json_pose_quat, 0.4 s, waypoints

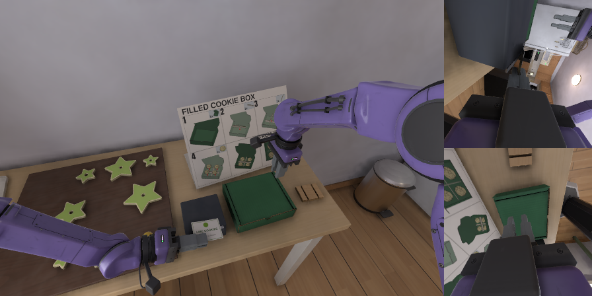R 564 -132 147, 0 0 -100, -93 -38 0, 16. L 354 80 87, 34 -90 -27, 9 -25 96, 4. Base. Head 5 45. Camera 130 7 668, 70 6 -71, 9 -100 0
{"right": {"position": [0.564, -0.132, 0.147], "rotation": [0.001, -0.830, 0.558, 0.000], "gripper": 0.016}, "left": {"position": [0.354, 0.080, 0.087], "rotation": [0.594, 0.784, 0.141, 0.112], "gripper": 0.004}, "base": [0.000, 0.000, 0.000], "head": [0.086, 0.787]}

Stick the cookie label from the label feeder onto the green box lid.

{"right": {"position": [0.565, -0.131, 0.146], "rotation": [0.004, -0.830, 0.558, -0.004]}, "left": {"position": [0.353, 0.080, 0.091], "rotation": [0.592, 0.785, 0.146, 0.109], "gripper": 0.000}, "base": [-0.001, 0.000, 0.000], "head": [0.089, 0.787]}
